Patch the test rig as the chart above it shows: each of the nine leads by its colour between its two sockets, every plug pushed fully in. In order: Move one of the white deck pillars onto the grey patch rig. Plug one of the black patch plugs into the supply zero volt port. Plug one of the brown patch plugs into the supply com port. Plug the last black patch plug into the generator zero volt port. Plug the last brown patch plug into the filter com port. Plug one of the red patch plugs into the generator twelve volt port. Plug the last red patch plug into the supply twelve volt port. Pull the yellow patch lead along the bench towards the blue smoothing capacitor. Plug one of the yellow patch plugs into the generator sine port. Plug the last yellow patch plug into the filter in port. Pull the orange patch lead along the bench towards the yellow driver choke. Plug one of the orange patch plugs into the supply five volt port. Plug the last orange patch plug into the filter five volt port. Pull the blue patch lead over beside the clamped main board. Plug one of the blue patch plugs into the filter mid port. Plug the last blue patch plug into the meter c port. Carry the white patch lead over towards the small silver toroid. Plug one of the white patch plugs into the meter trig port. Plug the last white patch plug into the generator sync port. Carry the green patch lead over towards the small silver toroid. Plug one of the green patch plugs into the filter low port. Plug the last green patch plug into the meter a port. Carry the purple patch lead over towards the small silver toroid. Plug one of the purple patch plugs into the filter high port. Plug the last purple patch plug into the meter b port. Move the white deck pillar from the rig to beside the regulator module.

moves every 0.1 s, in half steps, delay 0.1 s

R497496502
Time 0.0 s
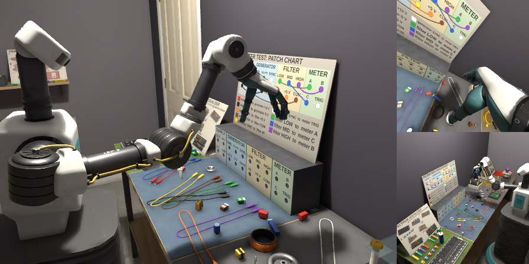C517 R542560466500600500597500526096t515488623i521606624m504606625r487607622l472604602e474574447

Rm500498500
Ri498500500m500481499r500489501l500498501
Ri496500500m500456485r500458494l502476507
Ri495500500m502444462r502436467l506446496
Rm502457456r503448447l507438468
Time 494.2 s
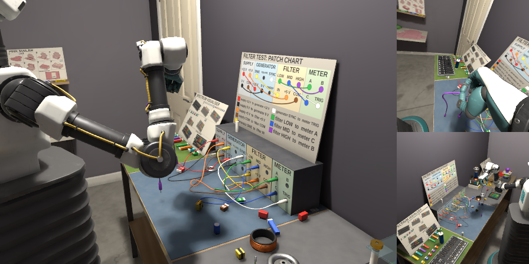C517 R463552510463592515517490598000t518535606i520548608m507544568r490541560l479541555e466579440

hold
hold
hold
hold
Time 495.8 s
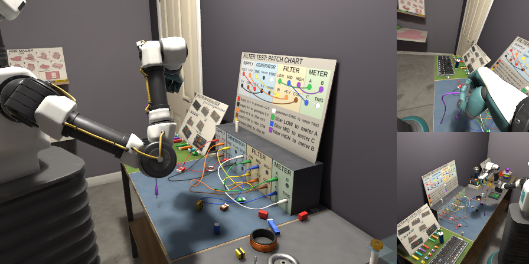C517 R463552510463592515517490598000t518535606i520548608m507544568r490541560l479541555e466579440

hold
hold
hold
hold
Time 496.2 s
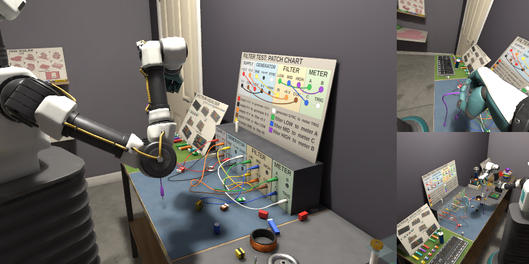C517 R463552510463592515517490598000t518535606i520548608m507544568r490541560l479541555e466579440

hold
hold
hold
hold
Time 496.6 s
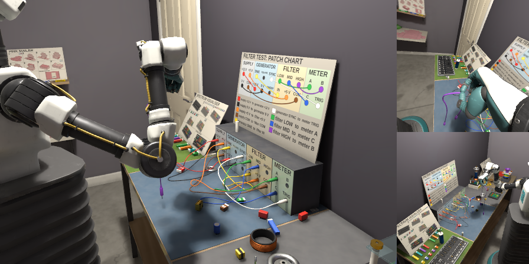C517 R463552510463592515517490598000t518535606i520548608m507544568r490541560l479541555e466579440

hold
hold
R496504505500502500500
R497514512498506501500
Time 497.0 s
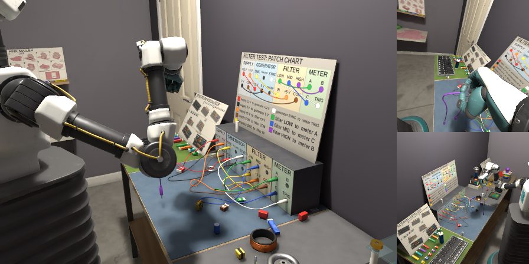C517 R463552510463592515517490598000t518535606i520548608m507544568r490541560l479541555e466579440

R494524522500508503500
R493532530502512503500
R495544536505518504500
R497558537505524504500
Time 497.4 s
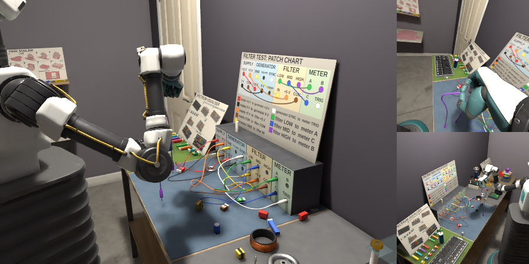C517 R462558515462591519523490597000t518535606i520548608m507544568r490541560l479541555e462585445

R501572532504530505500
R502584523499536506500
R508590511494538505500
R512594503491536504500
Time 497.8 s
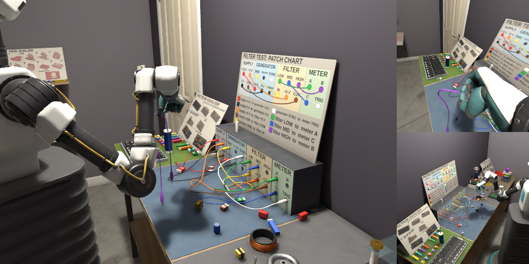C517 R463573521464589528544490589000t518535606i520548608m507544568r490541560l479541555e448599450

R520596503488532504500
R525594507488526504500
R529590516487516502500t500504498i501496497r499500499
R535588524488510501500m500500499l500500499
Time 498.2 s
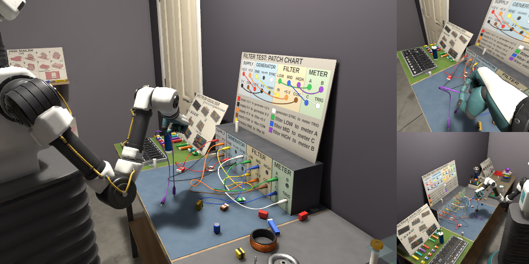C517 R468592522466590528561498579000t518535606i520548608m507544568r490541560l479541555e432609453

R538586531490504500500
R541584535492498499500
R541578539
R545574544496494498500
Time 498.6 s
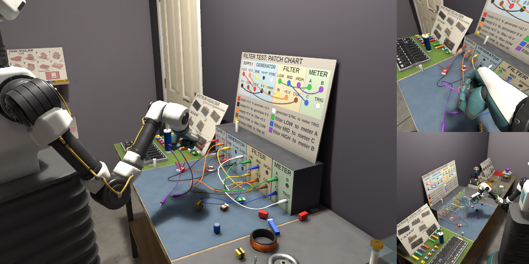C517 R476609528466591523562504578000t518535606i520548607m507544567r490541559l478541554e426610456

R548570549498496497500
R551564552499498496500
R550562555500502493500
R552558556499502488500r500501499
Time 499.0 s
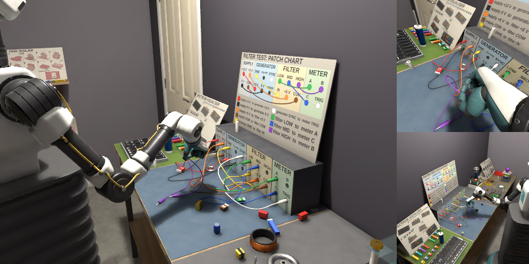C517 R486624537466592520560505580000t518535606i520548607m507544567r490541559l478541554e428608462

R549554553499504488500
R548552552499504488500
R542544543499504488500
R535536537499504488500
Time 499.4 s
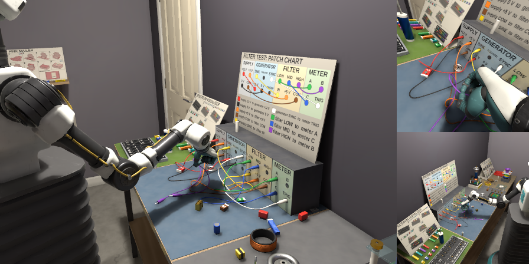C517 R496636547472594519562502578000t518535606i520548607m507544567r490542559l478541554e431603470

R526524528
R517516520501502494500
R510506510501502494500
Rt500503499i500497498r500500501
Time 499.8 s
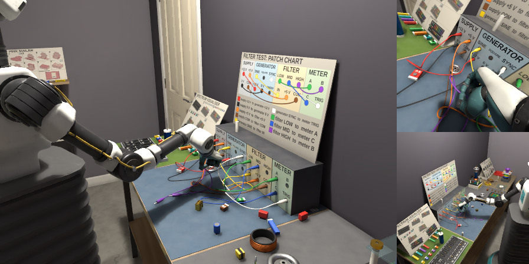C517 R501642552477595519563500577000t518535606i520548607m507544567r490542559l478541554e434598475

R498496501m500500501l500500501
hold
hold
hold
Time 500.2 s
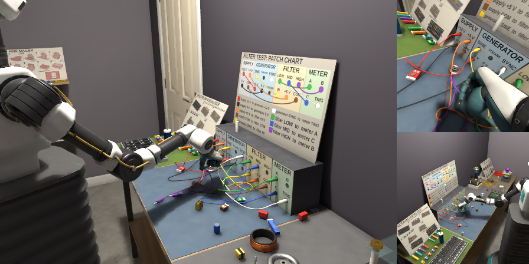C517 R501642553478596520564499577000t518535606i520548608m507544567r490542560l478541554e434598476

Rt500502499i501499498m500500501r500499501l501499501
Rt500499500i500506500m500499503r500500502l501499502
Rt499495500i498514500m500499504r500500502l501498503
Rt500493502i498516501m500500506r500500502l500499504
Rt500494501r500500502
